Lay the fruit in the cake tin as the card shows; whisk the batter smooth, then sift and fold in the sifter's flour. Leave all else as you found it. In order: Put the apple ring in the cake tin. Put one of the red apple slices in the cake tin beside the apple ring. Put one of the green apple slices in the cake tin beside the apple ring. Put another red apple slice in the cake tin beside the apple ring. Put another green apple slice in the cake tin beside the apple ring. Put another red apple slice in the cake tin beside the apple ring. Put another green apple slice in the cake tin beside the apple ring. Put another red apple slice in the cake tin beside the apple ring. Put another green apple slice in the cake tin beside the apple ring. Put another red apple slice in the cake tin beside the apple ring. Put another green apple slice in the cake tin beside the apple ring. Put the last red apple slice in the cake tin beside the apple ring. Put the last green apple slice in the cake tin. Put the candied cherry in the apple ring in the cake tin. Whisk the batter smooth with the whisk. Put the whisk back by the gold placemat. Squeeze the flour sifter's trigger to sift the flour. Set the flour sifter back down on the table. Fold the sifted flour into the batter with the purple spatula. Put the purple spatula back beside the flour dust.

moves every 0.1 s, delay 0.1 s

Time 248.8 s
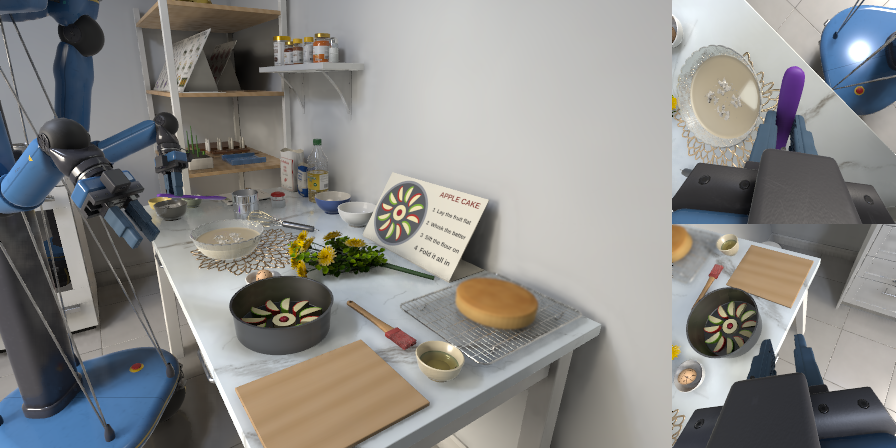C519 R416567404565570469457500410026e313560453 L375583541518588456412534532020e289557558

L544455471466481505500
L543457475465483508500
L541461479465485510500
L539468484466486512500
L535477488468488513500
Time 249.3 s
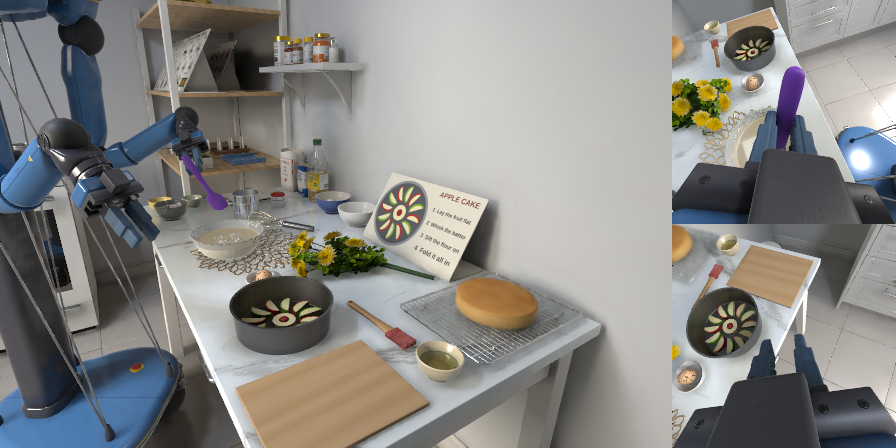C519 R416567404565570469457500410026e313560453 L398560526531552421406527480020e307560560

L526491493475492511500
L516504496484495507500
L508506498493497503500
L502503500
hold
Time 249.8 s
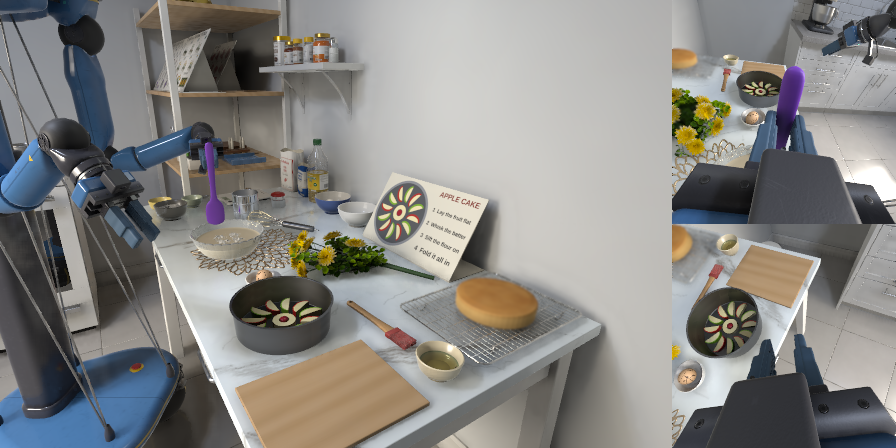C519 R416567404565570469457500410026e313560453 L410556522536525410407500462020e312560561

hold
L493520502
L488538504499500500500
L491531501
L500516496499500500500
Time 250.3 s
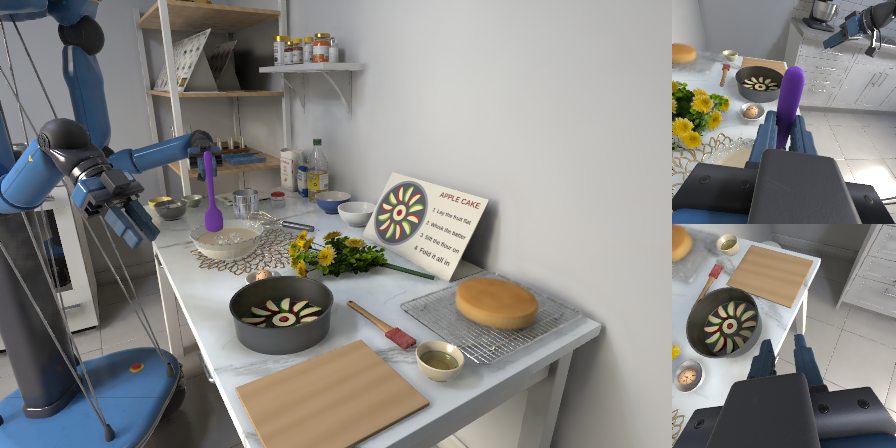C519 R416567404565570469457500410026e313560453 L407565523537524410407500462020e308560560

L509514491499500500500
L516516488498500499500
L520511488497500499500
L523503489497500499500
L524495491498499499500
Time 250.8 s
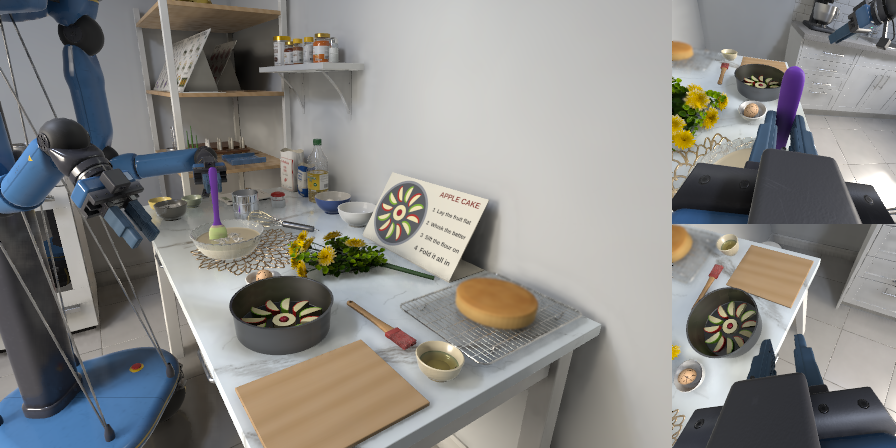C519 R416567404565570469457500410026e313560453 L413573518537520409407499462020e312560561

L522486495496499498500
L519466508489500495500
L516453522482500492500
L513481526481500492500
L510518523484500494500
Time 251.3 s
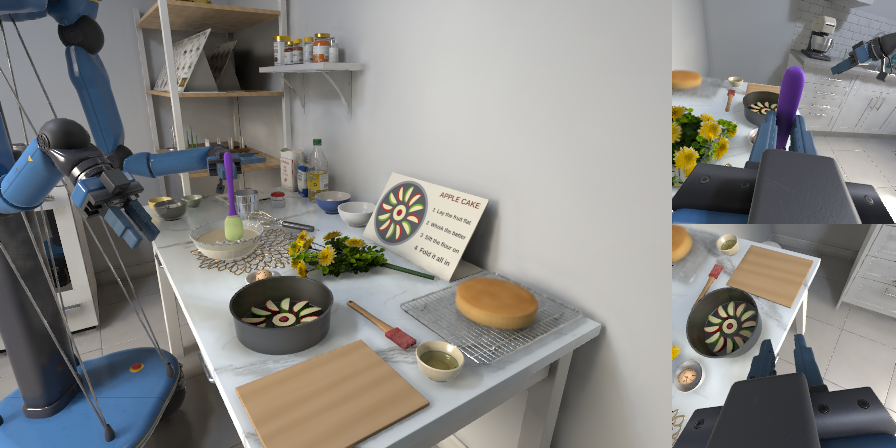C519 R416567404565570469457500410026e313560453 L424560520538502407407500462020e323560562

L504526517491500497500
L497519513
L490515512502500501500
L485514514504500501500
L481509515504500501500
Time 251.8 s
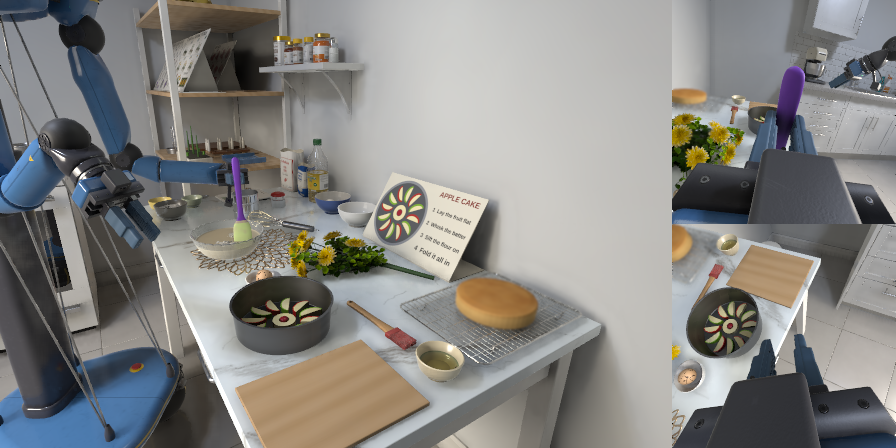C519 R416567404565570469457500410026e313560453 L425570529537487408407499462020e327559564

L479503514503500501500
L479497513503500502500
L483488510504500502500
L497469499511501504500
L512458489518501507500
